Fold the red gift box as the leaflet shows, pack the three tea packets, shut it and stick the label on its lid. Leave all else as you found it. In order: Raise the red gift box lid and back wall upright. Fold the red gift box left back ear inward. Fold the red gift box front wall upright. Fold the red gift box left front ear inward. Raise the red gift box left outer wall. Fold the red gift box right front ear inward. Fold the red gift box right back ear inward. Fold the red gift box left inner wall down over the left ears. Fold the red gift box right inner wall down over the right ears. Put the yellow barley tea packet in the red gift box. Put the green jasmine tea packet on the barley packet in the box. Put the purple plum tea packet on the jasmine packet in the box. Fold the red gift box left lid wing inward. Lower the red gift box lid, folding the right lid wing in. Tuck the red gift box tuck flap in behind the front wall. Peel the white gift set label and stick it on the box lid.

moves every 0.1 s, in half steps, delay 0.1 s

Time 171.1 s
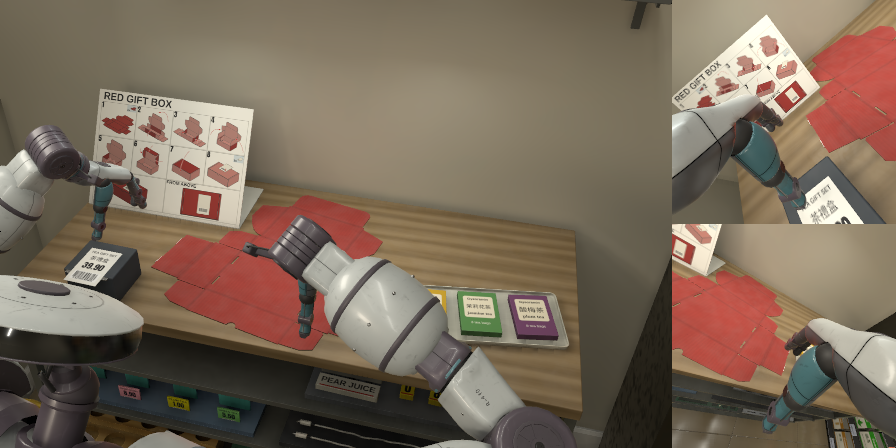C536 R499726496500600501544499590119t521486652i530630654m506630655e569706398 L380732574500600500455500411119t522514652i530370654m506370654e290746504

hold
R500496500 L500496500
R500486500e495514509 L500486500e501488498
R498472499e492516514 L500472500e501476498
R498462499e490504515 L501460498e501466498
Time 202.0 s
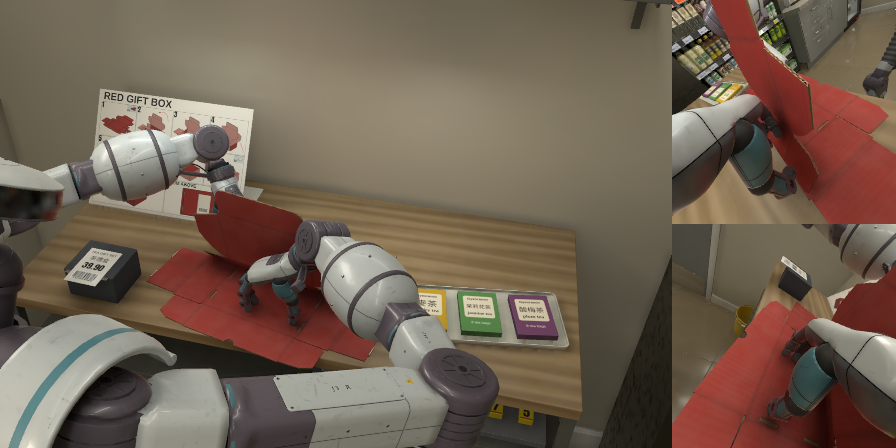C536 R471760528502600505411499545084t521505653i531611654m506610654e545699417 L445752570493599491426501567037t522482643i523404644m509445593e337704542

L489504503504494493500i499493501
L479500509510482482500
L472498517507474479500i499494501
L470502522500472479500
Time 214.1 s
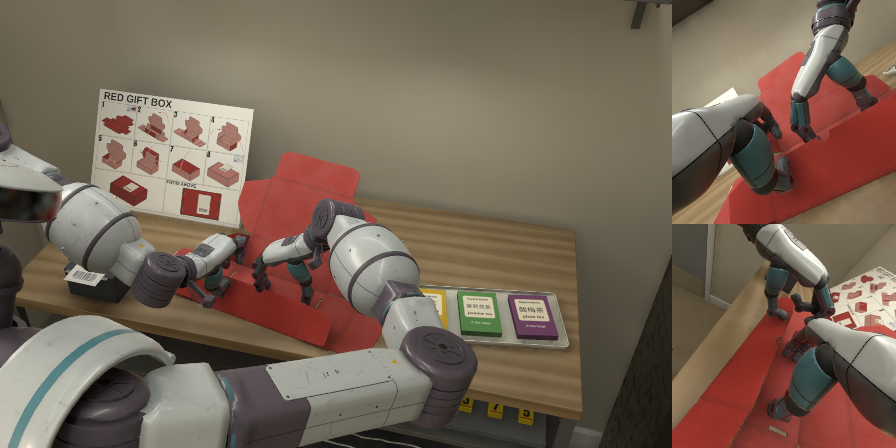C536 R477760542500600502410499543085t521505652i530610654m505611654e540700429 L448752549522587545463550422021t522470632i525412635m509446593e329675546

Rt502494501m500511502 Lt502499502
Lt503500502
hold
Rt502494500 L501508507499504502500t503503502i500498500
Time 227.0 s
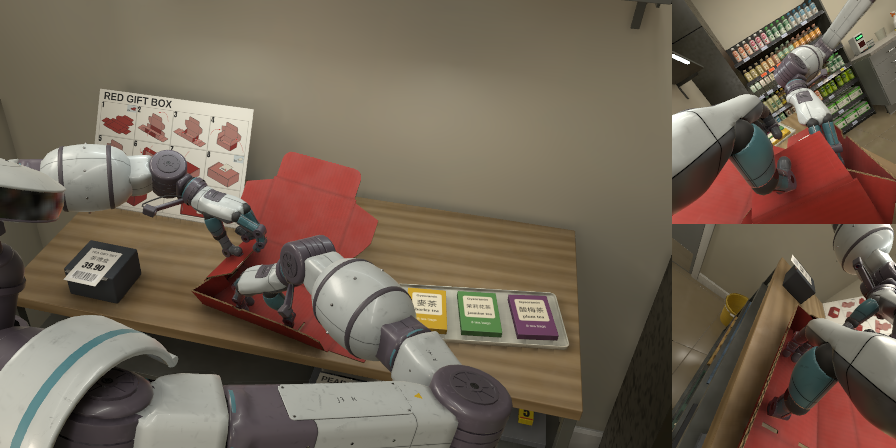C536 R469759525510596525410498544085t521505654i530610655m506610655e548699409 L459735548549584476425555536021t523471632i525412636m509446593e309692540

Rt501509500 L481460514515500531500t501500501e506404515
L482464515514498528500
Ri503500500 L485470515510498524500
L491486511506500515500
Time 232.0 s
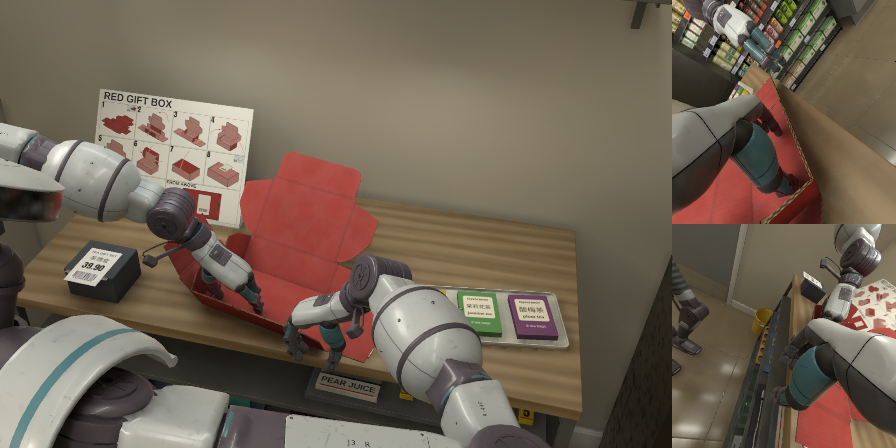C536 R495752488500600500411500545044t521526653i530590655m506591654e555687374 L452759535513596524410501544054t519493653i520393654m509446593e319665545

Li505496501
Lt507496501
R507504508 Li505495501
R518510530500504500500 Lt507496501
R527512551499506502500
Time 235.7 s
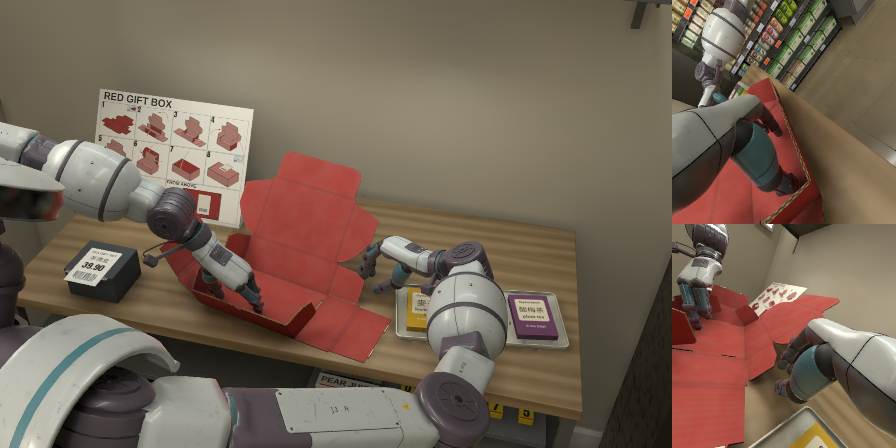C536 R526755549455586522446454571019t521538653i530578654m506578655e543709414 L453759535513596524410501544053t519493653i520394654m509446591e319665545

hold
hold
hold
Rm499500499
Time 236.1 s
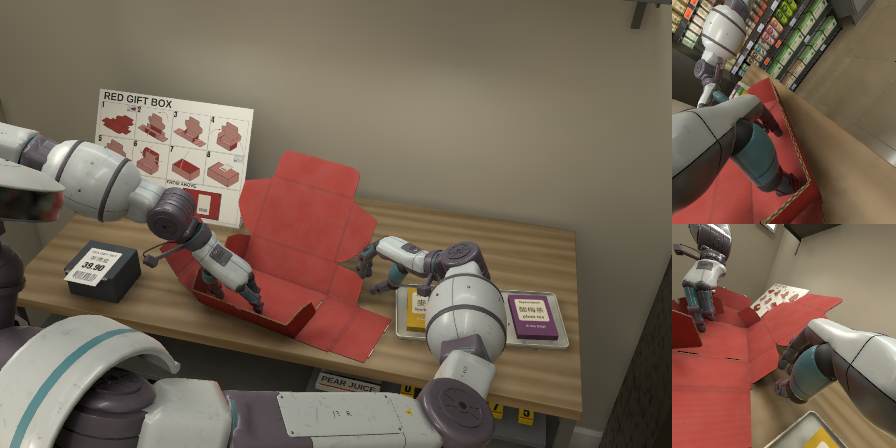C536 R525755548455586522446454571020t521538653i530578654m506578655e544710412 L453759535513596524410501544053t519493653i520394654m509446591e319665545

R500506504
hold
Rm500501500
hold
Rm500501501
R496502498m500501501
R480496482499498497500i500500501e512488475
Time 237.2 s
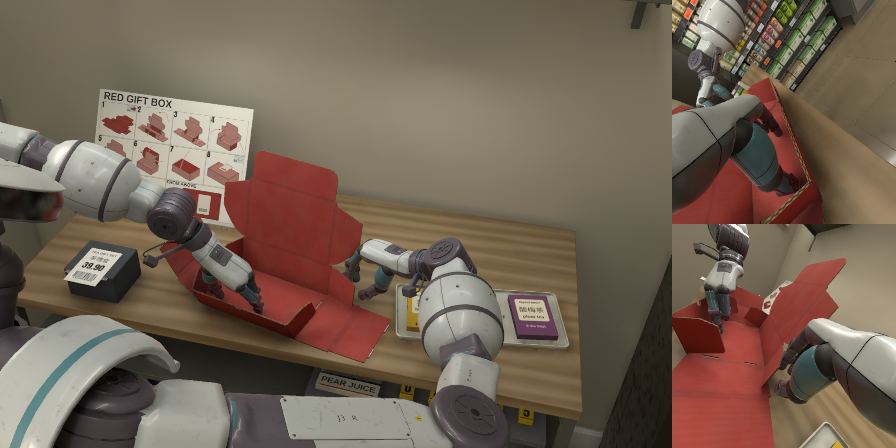C536 R517753540464591518439462569020t521538653i530577655m505579655e547705405 L453759535513596524410501544053t519494653i520394654m509446591e319665545

R432494490484492466500i500502500
R427496501483492468500
R423500510484492471500i500502500e499456547
R421516518487490474500m501501500e491466561
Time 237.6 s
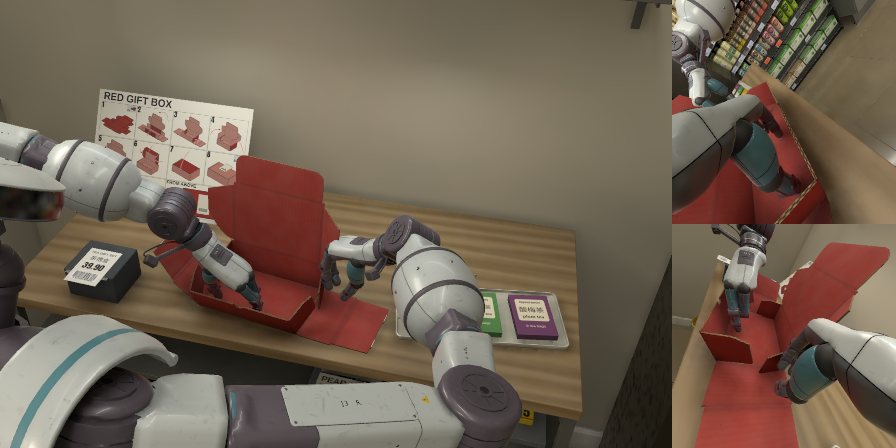C536 R505750537484598509431483570019t521538653i529577655m504577654e550695406 L453759535513596524410501544054t521497653i521399654m509446591e319665545

R422528525488490477500
R433538529487488482500i501503500
R453542520489490487500
R484536487488500498500m503498500
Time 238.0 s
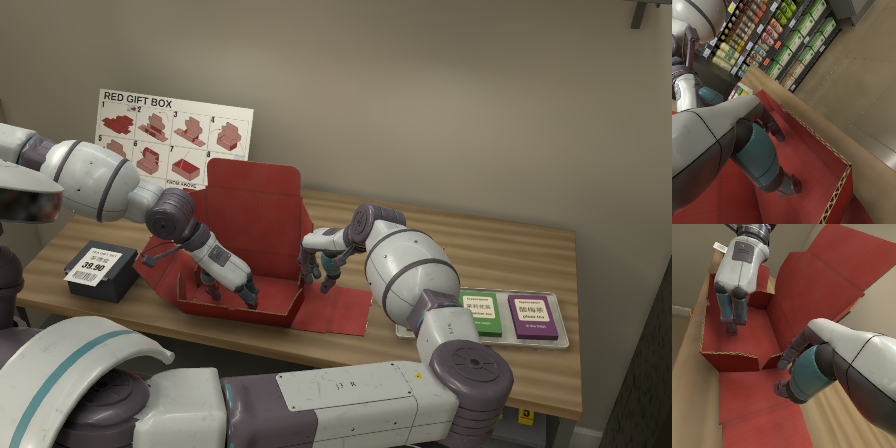C536 R496750542491599507430489571020t521538653i529578654m503580655e548691414 L452759534513596523410501544049t522497653i522409654m509446591e319665545

R509524455487512507500m504498500
R521500445490518510500
R529476447497520514500i500499500m505493498e521480429 L503530511
R528452461502520517500m504493498 L500512512
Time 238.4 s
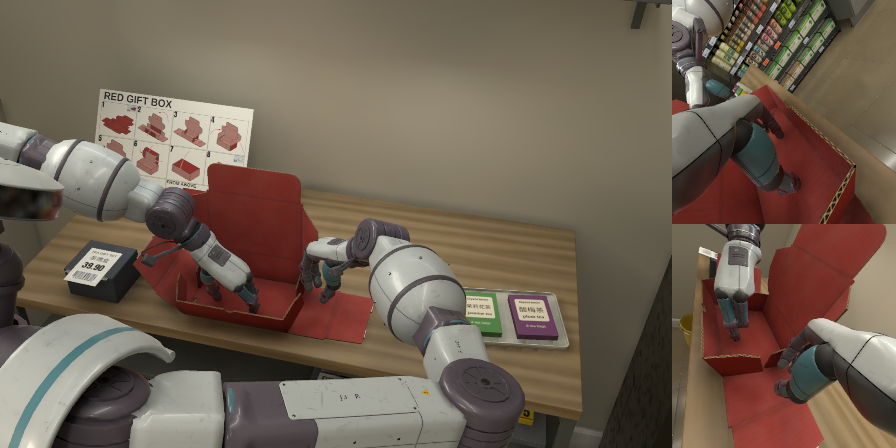C536 R497751534484598506443486581022t521538653i530580655m505580655e551692405 L452759534513597523411501545049t522492653i521399654m509446591e319665545

R525438475505522521500m503496499 L500492512
R518448487500524521500i500499500 L502482508i500496500
R512464491495524522500m501500500 L503482511498500504500
R506478494489524524500m501501500 L516498534486498508500t499501500i500498500m500500502e520522504
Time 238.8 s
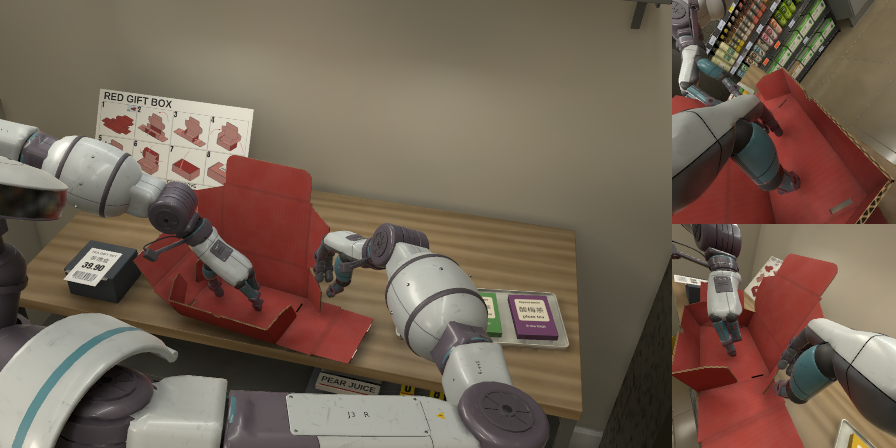C536 R501739529471595511462478590019t521538653i530578654m509575654e554688391 L452756535512597523411500545051t522491654i521393655m509446591e319664545

R506490494485524526500m500502501 L530514558473498515500i500499500e539550508
R505496498485524526500i499500500 L535524565468500517500e557554509
R505496498487524527500m499502501 L533524557472500514500e558544507
R503494495490524526500m499502500 L518528533484500507500e539532503
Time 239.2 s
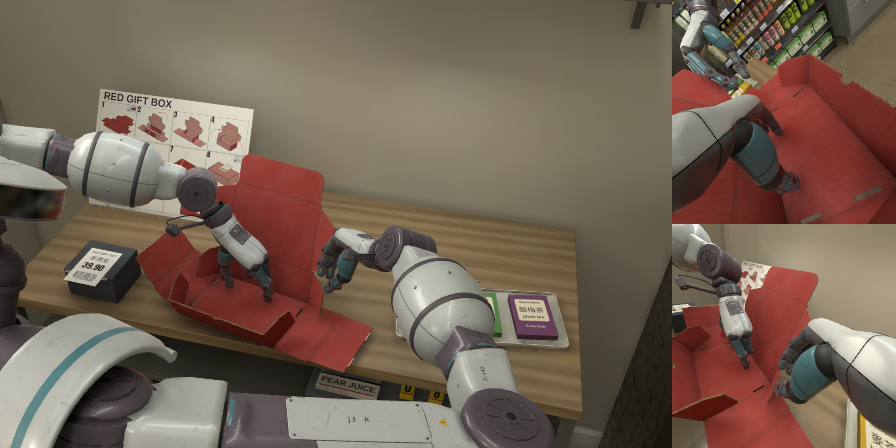C536 R501736528455589509483482597019t521538653i530578654m509577655e555687387 L458758546502600504411500545053t521492654i521392655m509446592e326671546

R503494490492524527500m499502500 L504532509
R502494492493524528500m498501500 L497538501
R503500495493524528500m498500500 L496544503501498503500
R505502498495524529500e501498469 L496546503
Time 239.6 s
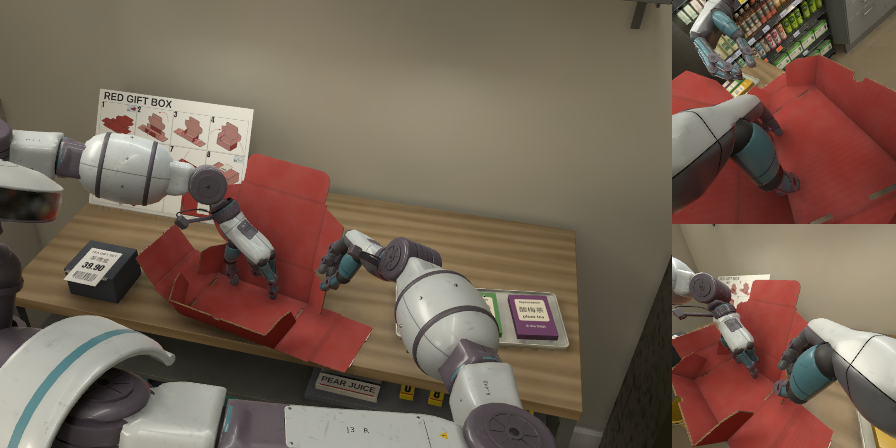C536 R501733525439578513504486599020t521538653i529578654m507579655e555687382 L460759548502600500411501545053t520493653i521393654m509446592e331675547

R505502498496524528500 Lt501499500i500498500
R505500498498520524500
R503500499499514518500 Lt501498500
R503502504500508509500
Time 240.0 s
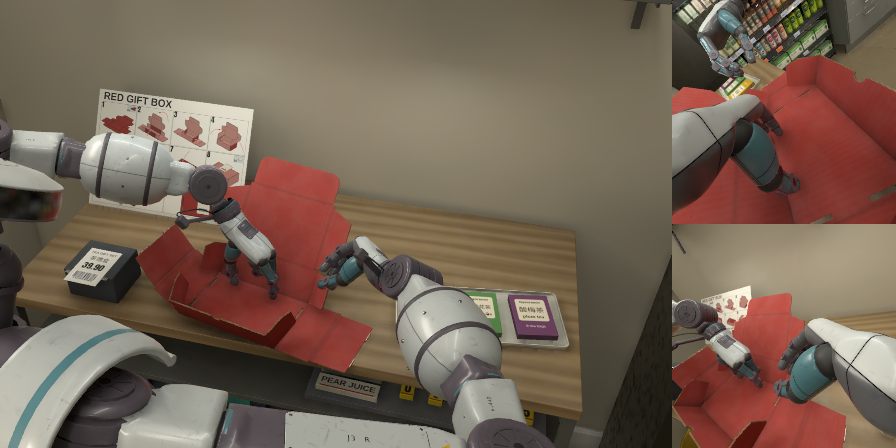C536 R501731524428566523522491597020t521538653i529578654m506579655e555687376 L460759548501600499410502544054t520493653i521393654m509446592e331675547

R503504506 Lt502498500
Li500497501
hold
Lt502497501
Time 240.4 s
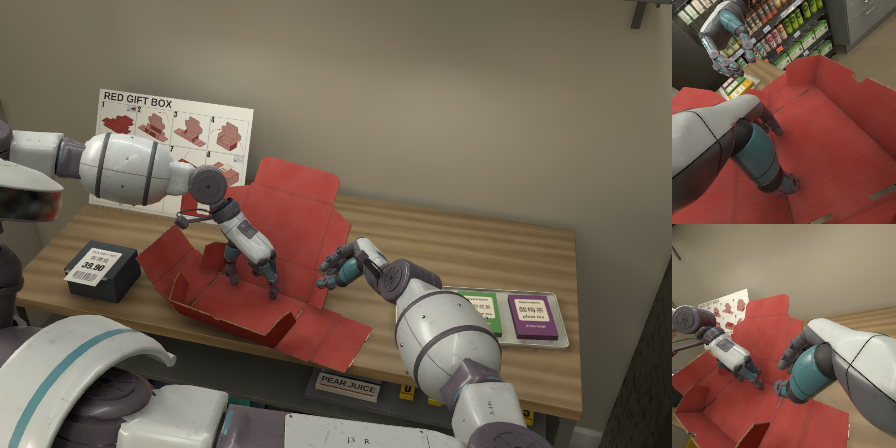C536 R501731524427564524525491596020t521538653i529578654m506579655e555687375 L460759548502600499411502545054t521493653i521393654m509446592e331676547

hold
R506504506
R507504508 Li500497500
hold
R503506506 Li500496500
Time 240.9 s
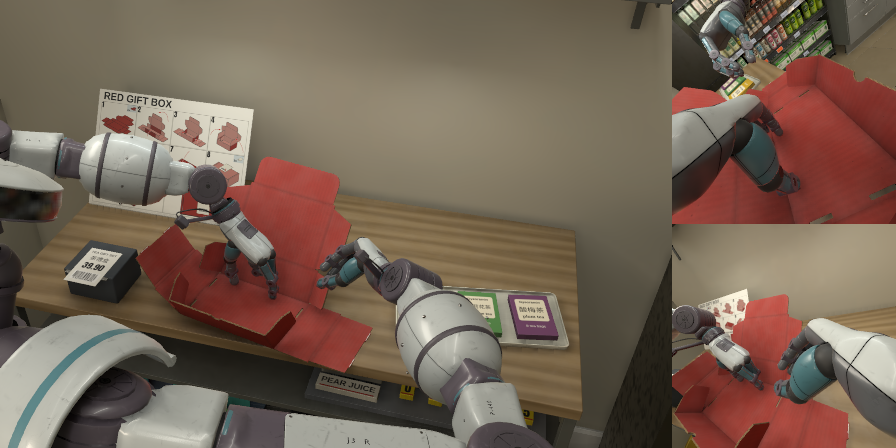C536 R501731524427564524525491597020t521538653i529578654m506579655e555687375 L460759548502600499411502545053t521493653i522393655m509446592e331676547

Lt502497501
hold
Rt500496501i501506501m500501500
Rt500476503i501530500m500516501 Li499496500
Rt499449497i501558491m500546497
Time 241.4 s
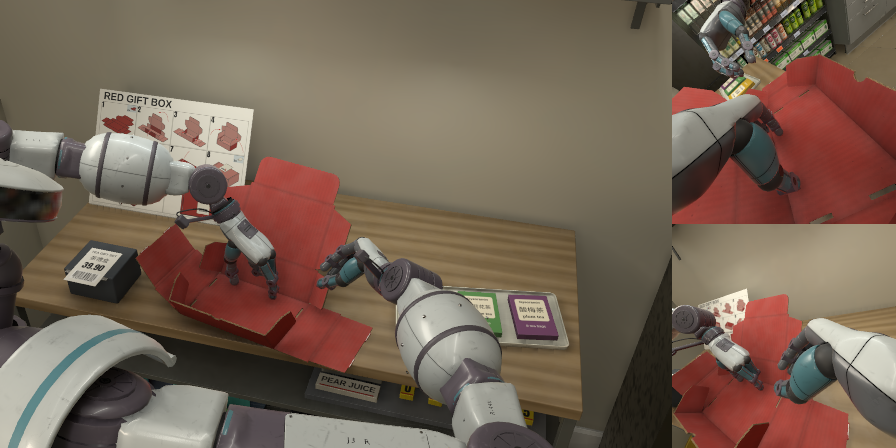C536 R501731524427564524525491597022t521537654i529579655m506579655e555687375 L460759548502600499411502545053t521492654i522392655m509446592e331675547

Rt500434483i500563482m500566485
Rt500447478i499548478m500556480
Rt499468479
Rt500487488i500511491m500515490
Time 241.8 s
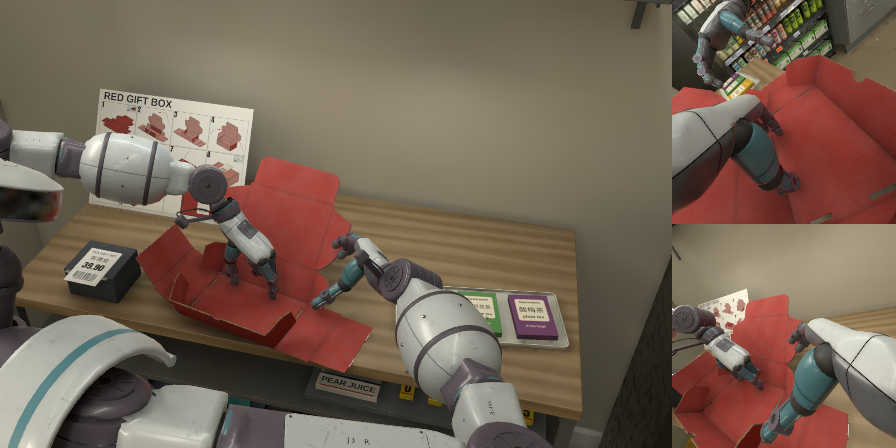C536 R501731524427564524525491597119t521469642i530649639m505644643e555687375 L459759548501600499411502545053t521492654i521392655m509446592e331675547

Rt501494494m500508494 Li499495500
Rt501498498 Lt503497500
R521506495497494496500 L498538504
R550508480495482488500 L500524504
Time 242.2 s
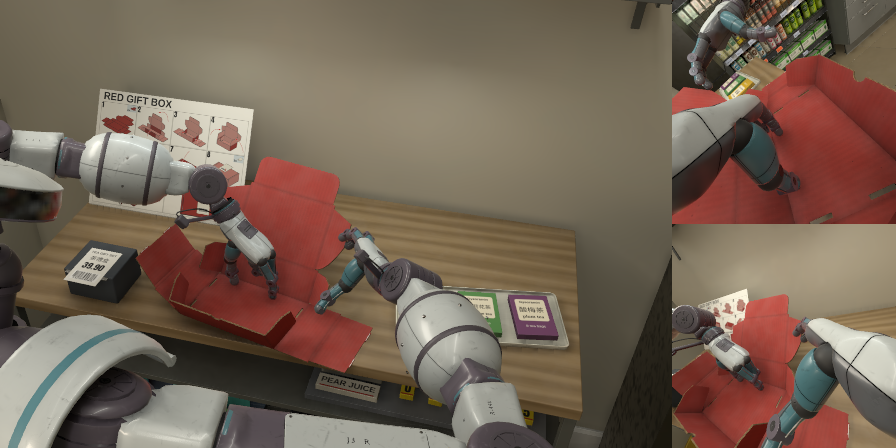C536 R501731524427564524525491597119t521456630i530659630m505660632e555687375 L459759548502600499411502545053t521492653i521392655m509446592e331675547

R568510472493472480500 L502514505i499496499
R568510472494468478500e502492505 L503506506t502499500
R563508478494468478500 L501502514500498504500
R556508481494470478500 L500500530495498504500
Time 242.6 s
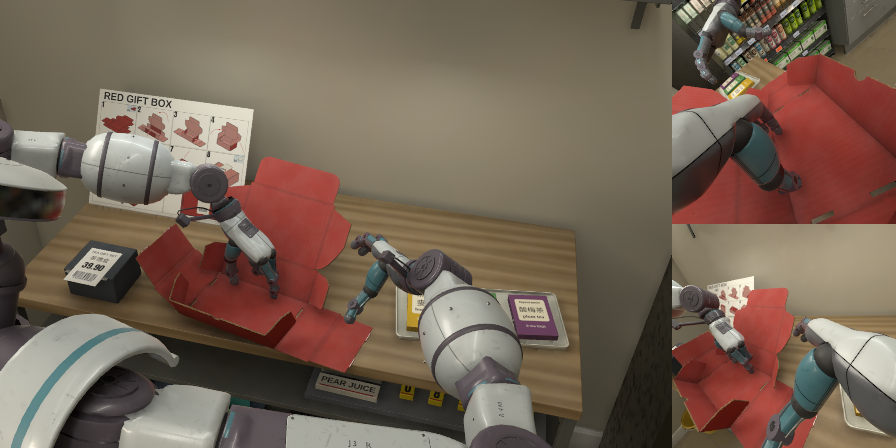C536 R513733518433574510507493600119t521456630i530660630m505660632e555687374 L460759549501600499411501545054t524491653i521389654m509446592e331676547

R552510485496470477500 L506500538493498505500t498501500i500501500e524502502
R548510492497470476500 L518502533i501503501e533502502
R545512497499468477500 L531502526t498502500i501504501e536504501
R543514501499468477500 L535504524t498501500e538506501
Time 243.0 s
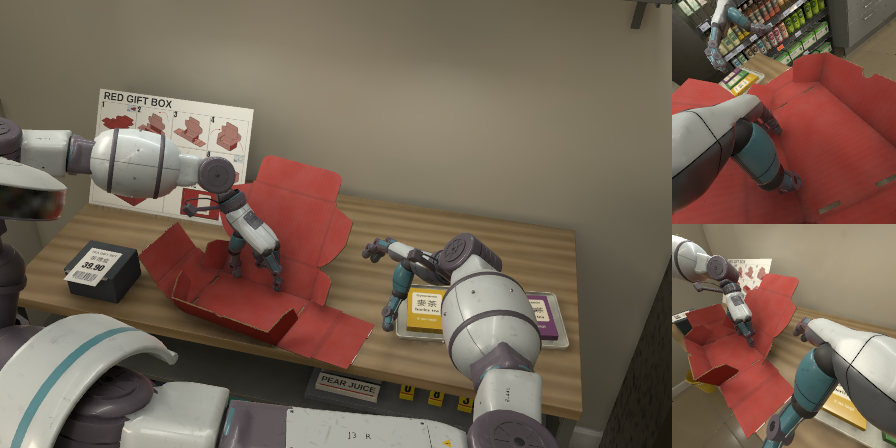C536 R525735514446584495484496599119t521456630i530660630m505660632e555686379 L461758556498600495410500544054t523491653i521389654m509446592e336676547

R540516506502470476500 L533504523i500502500e538506501
R535516510504470477500 L532502525e538506501
R532518513504470477500 L528504520e532506500
R529514518505470478500 L520502513
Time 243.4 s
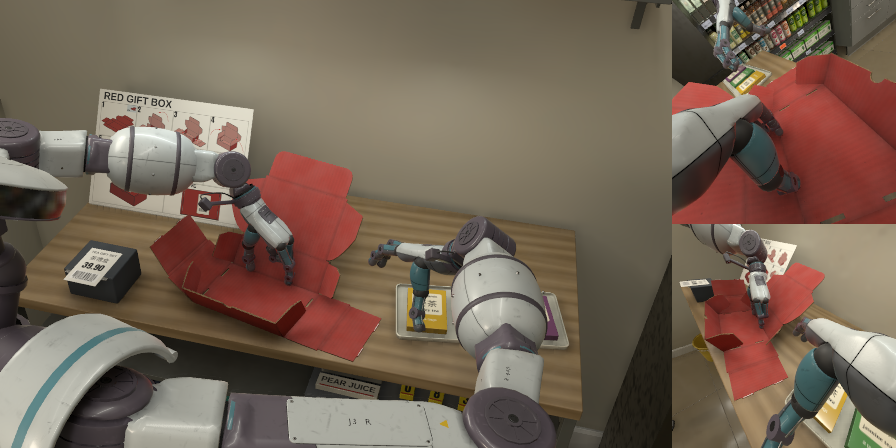C536 R534738514461591487464499593119t521456630i530660630m505660632e555686388 L468758560498600495410500544053t521492653i522392655m509446592e344678547

R525516521507470479500 L510502508i499499500
R522518522507470479500
R521516523510470478500
R519514527512470479500e493496537
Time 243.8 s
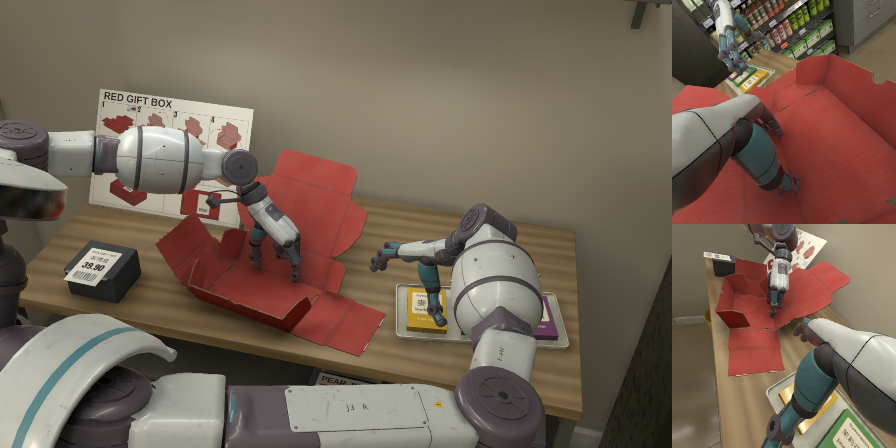C536 R542742519482597484442502581119t521456630i530660630m505660632e554687398 L471758563498600495410500544053t521492653i521392655m509446592e347678547

R517516528511470481500e493494537
R517514528512470482500
R512516523511474483500 Li500499499
R508510518509480489500
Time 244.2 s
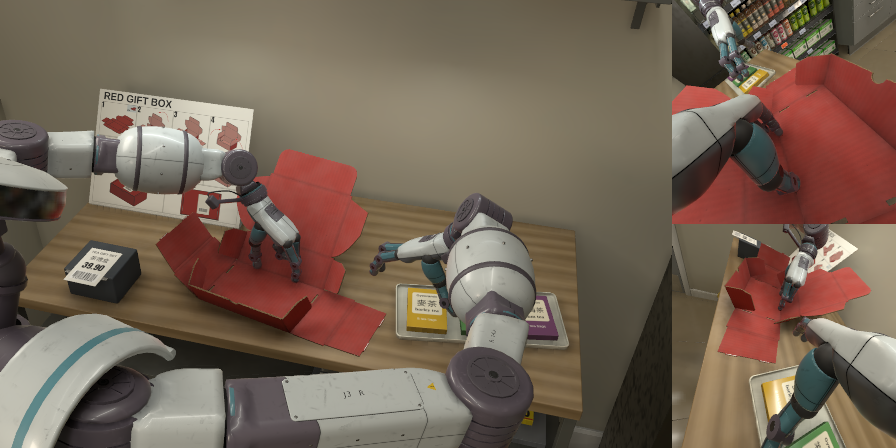C536 R546745525499600491425505566119t521456630i530660630m505660632e552686406 L471758563498600495410500544053t521492653i521392655m509446592e347678547

R505506512504488493500
hold
Li500500501
hold
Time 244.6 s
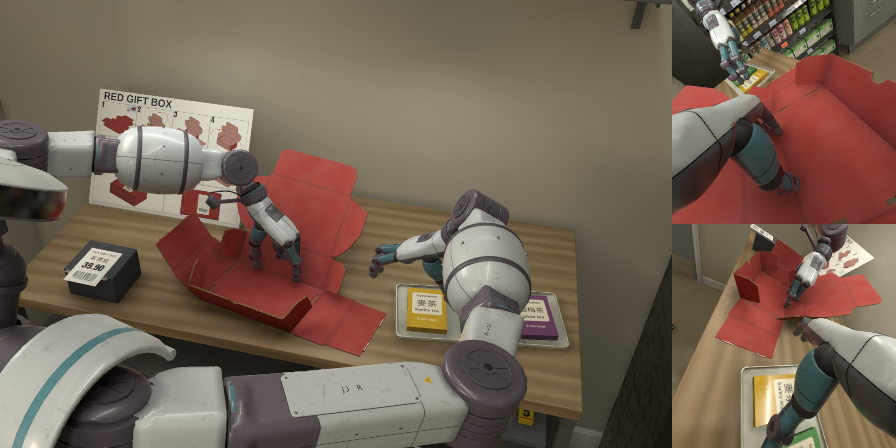C536 R548746528506600495419507558119t521456630i530660630m505660632e551687409 L471759563498600495410500544053t521492653i521391654m509446592e347678547

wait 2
Li500501500
R497500496 L499502497
R497498494 L499500497
L499500497
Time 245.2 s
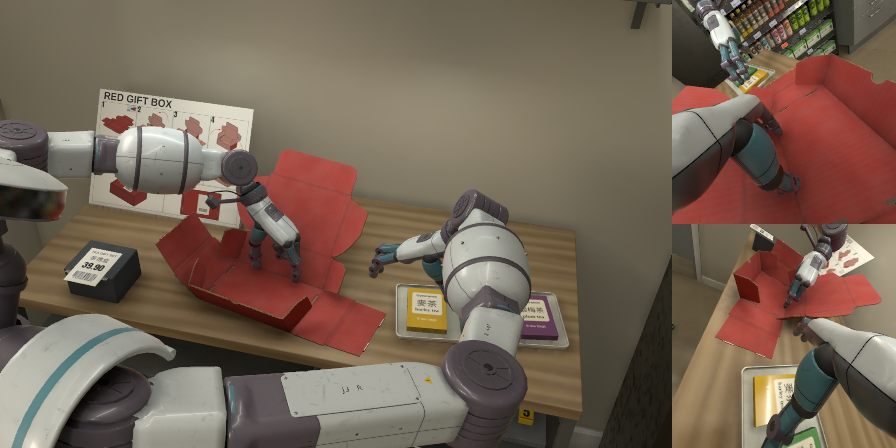C536 R548746527506600495419507558119t521456630i530660630m505660632e551687409 L471759562498600495410500544053t521492653i521392655m509446592e347678547

hold
hold
R488512509t500501501i500499501m500499501 L473500508487500507500
R474522518i500500501m500499500 L449500513474500513500
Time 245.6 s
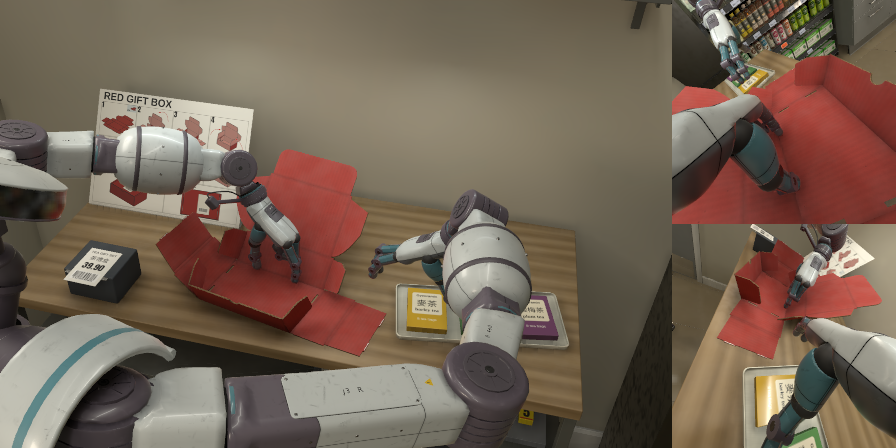C536 R548746527506600495419507559119t521456630i530660630m505660632e551687408 L471758562498600495410500544053t521492653i521392655m509446592e347678547

R461536524t500505504i500497502m500498501 L454510513475500512500e499514497
R457544529t500501500i500499501m500499501 L473518508484500507500
R451542526502502501500t500502501i500498501 L489524503i500501500
R449534518t500508506i500493505m500496502 L494532499
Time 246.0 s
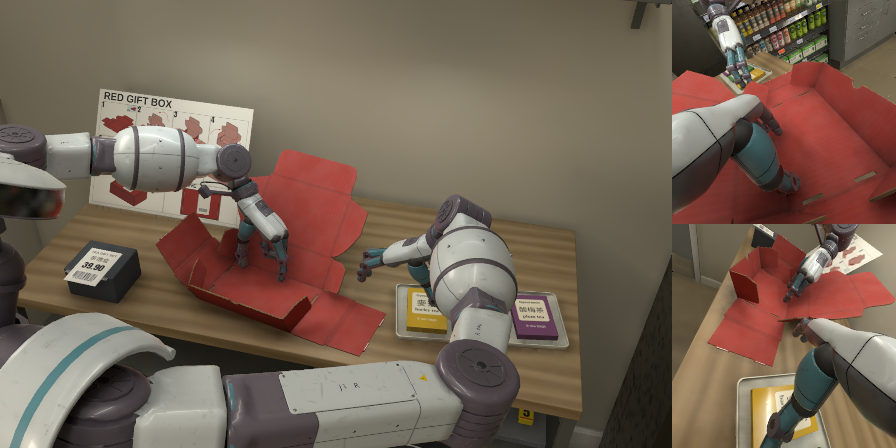C536 R540753532506600495419508558119t521459632i530658632m505659633e549690412 L463759564492598480410501544053t521491653i521391655m509446593e346681547

R448512499t500501500i500501500m501500500e504500489 L494534499
R446492482t500505504i500497502m500498502 Li501502500
R445484476t500497497i500502499m500500501 Lt501501500
R442492477
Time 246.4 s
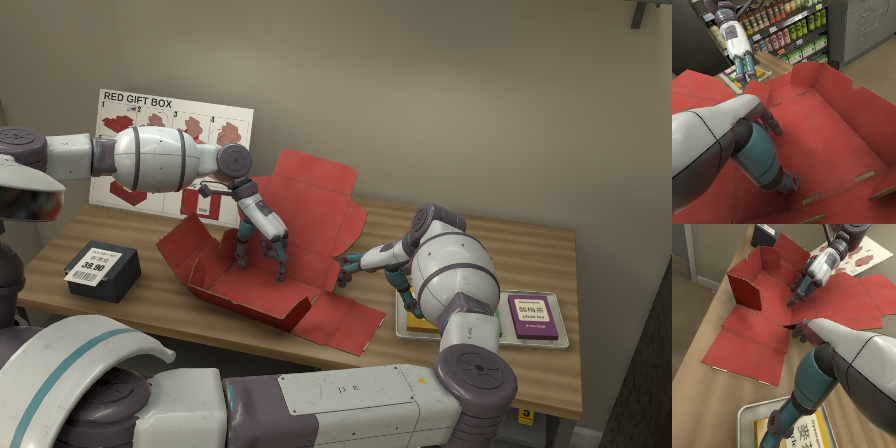C536 R529755531506600496420507559119t521462634i530656634m506657634e550691411 L463759564491598480410501544053t521491653i521391654m509446593e347681547

R438500488i500502499 Lt501502500
R435506503
R438512521e493502526 Li501503501
R447516534m501501500
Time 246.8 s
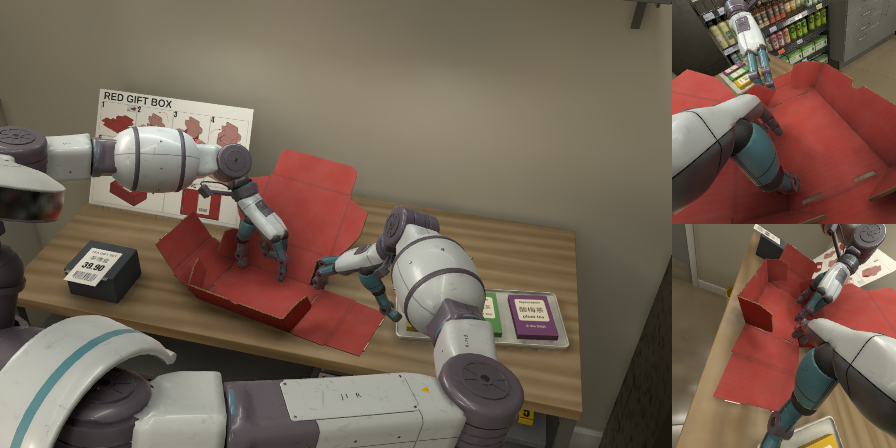C536 R515755528506600496420507560119t521461633i530656634m505656635e550692408 L463759564491598481410501544053t521492653i521391654m509446593e347681547

R463518539 Li501504501
R479518530 Lt501502501
R512500495 Lt500503501
R541478459m500502499
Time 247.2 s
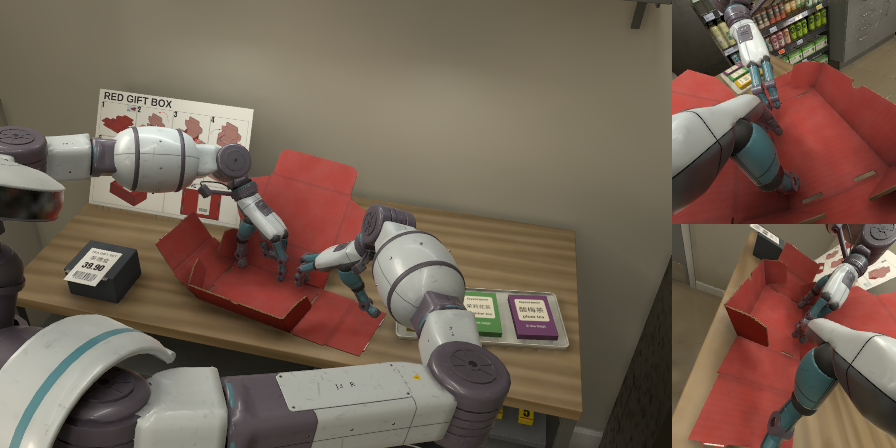C536 R506758534505600496420507559119t521460633i530656634m506656635e548693415 L463759564492598481410501544053t522491653i522391655m509446593e347681547

R564464451500500500500 Li500505500
R568458464m499500500e517472457
R563454482494508503500e512470475 L493534501
R552452492489516508500e508474486
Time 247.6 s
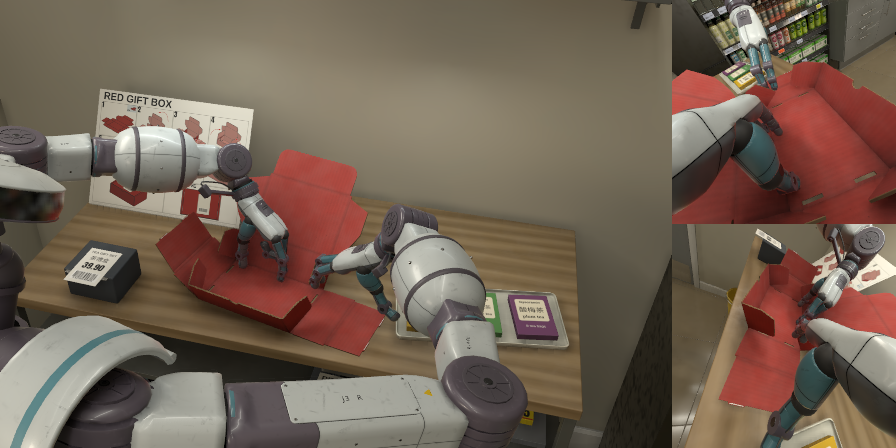C536 R517751525505600497420506559119t521460633i530656634m506658634e551689405 L463759563491598481410501544053t521492654i521392654m509446593e347681547

R535458494486522513500 Lt501503499
R521466495485524515500 Lt500503499
R511480497488520514500
R504488500491514509500 Li501504501
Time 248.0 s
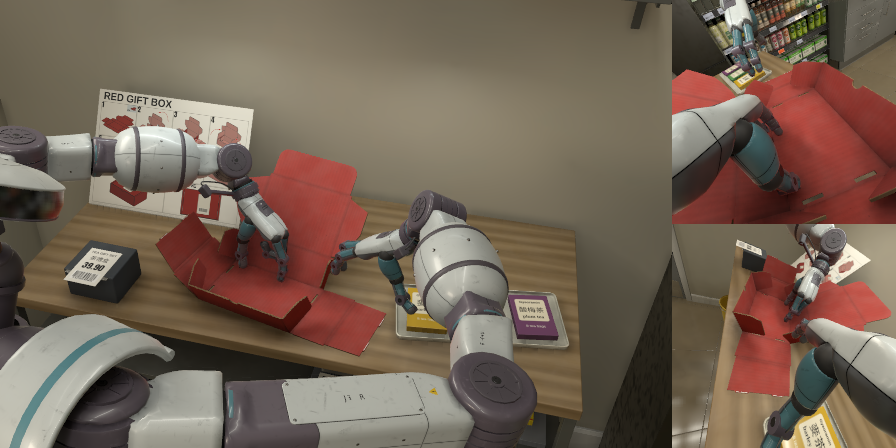C536 R525741522496599488429506570119t521460633i530656634m506657635e553685402 L463759564491598481410501544053t522492653i521391654m509446593e347681547

R504496502495508504500
Li501505501
hold
Li500505501
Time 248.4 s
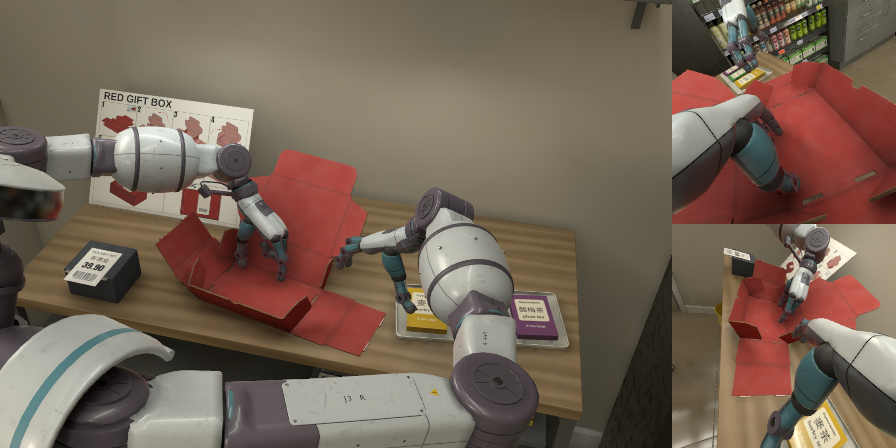C536 R525739522490598485434505575119t521460633i530656634m506657635e553685402 L463759564492598480410501544053t522492653i522391655m509446593e347681547

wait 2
R501504507
hold
Li501505500
R502504505
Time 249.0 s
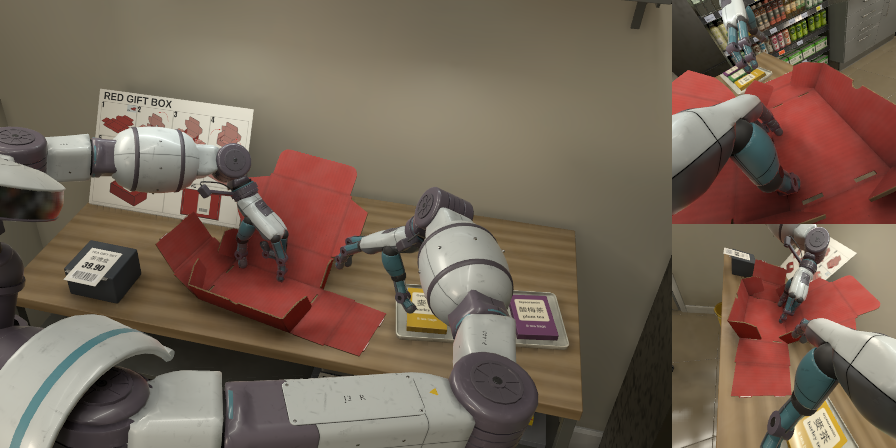C536 R525739522491598485434505575119t521460633i530656634m506657635e553685402 L463759564492598480410502544053t521492653i521392655m509446593e346682547

hold
Lt500502501
R497502505498506504500 L493520501
R486498508493518512500 L493490501
R478496511490528518500 L485478485504500500500t500503500e469474503
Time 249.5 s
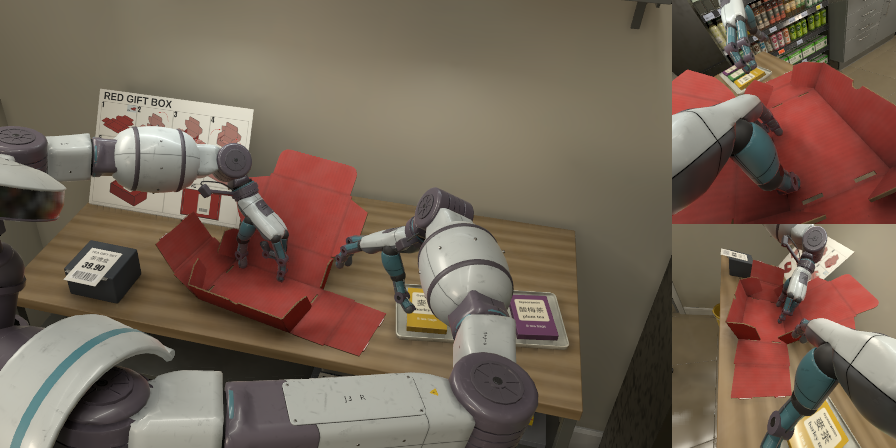C536 R524739522488598484436504577119t521460633i530656634m506657635e553685402 L463759563491598480410501544053t521493654i521392655m509446593e347681547

R475492509491530520500e503500490 L474488456518500492500t500499500i500500499e433466502
R475492504493530521500 L465510435527500488500i499496500e414476498
R475490504494532519500 L469520437526500487500e425486495
R475496504496530520500 L479526456517502489500e448496494
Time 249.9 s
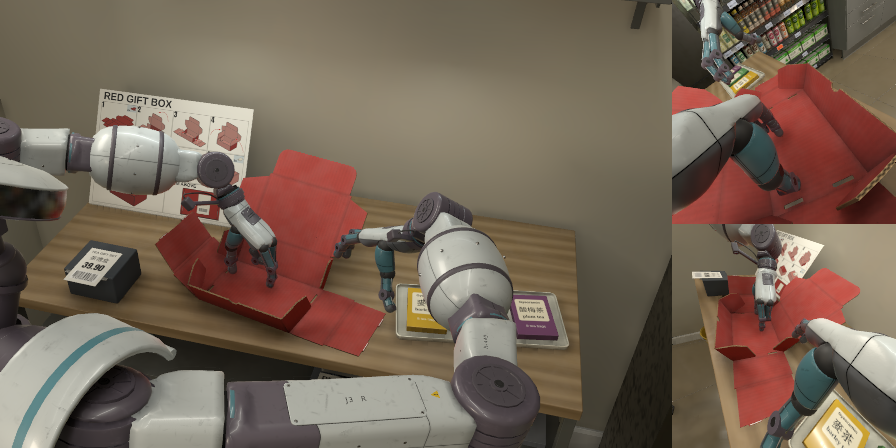C536 R518737524469594483455502589119t521460633i530656634m506657635e553686400 L457758555496600495410499544053t521493654i521393655m509446593e334676547

R477498508496530523500 L490532481e481508497
R479500509496530523500 L497540494i502500500
R477498508499530522500 L497542496
R476498507501532523500 Lt500498500
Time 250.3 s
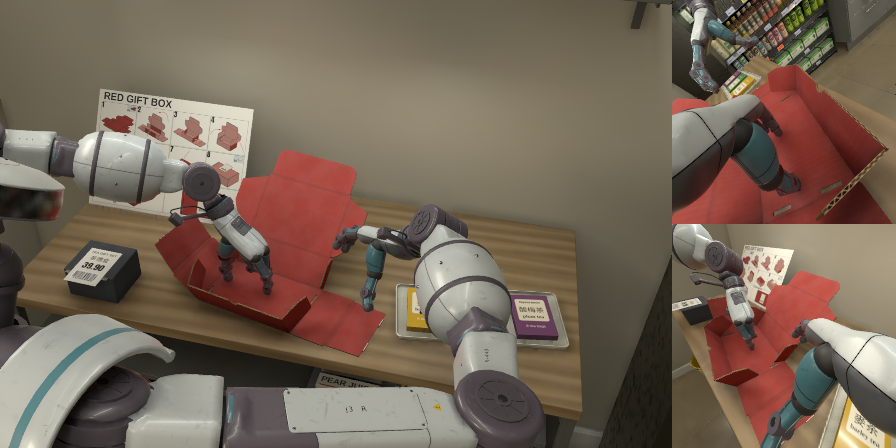C536 R512735526452587489476499597119t521460633i530656634m506657635e554687396 L456759551502600500410502544055t521494653i520393654m509446593e327675546

R476498507501532523500 L496544498t500497499i503499500
R476498507504530523500 Li503498500
R476498507505530523500 Lt500496500
R476496507505530523500 Lt501495500i504498501
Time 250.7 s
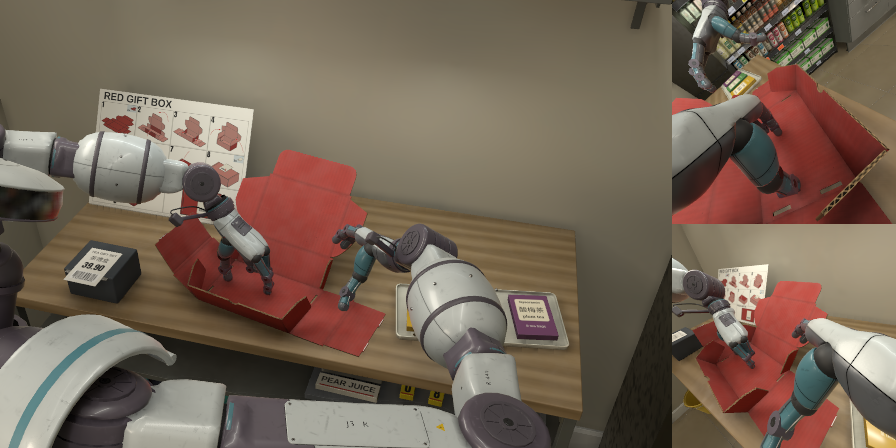C536 R505733527437577504500495600119t521460633i530656634m506657635e554689388 L456759551502600500410502544055t521495652i520392654m509446593e328675546

R476498507506530522500e503496465 Lt501495501
R473500512508528523500 Lt500494501
R468506521506524526500
R465516531504522530500 Lt500493501i504498502
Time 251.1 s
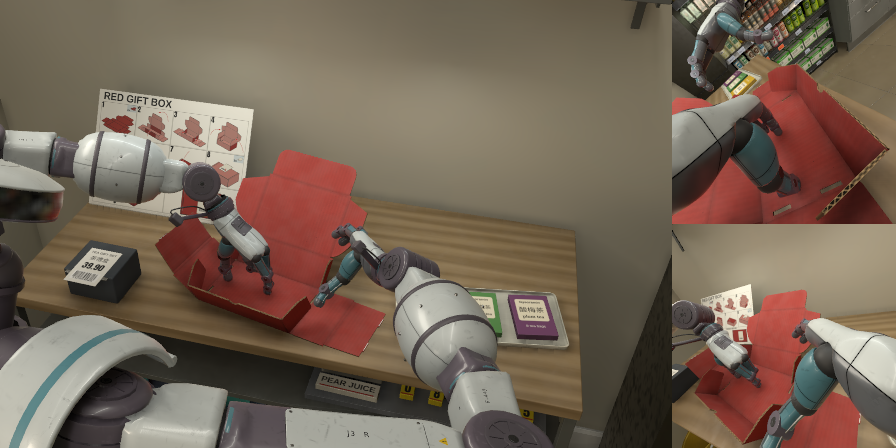C536 R498732529427565522522492597119t521460633i530656634m506657635e555689381 L456759552502600500410502543055t521494653i521392654m509446593e328676546

R464526537505520532500
R467534534505516532500 Lt500493501
R473542528505516532500 Lt500493501i504498501
R484544521506516531500
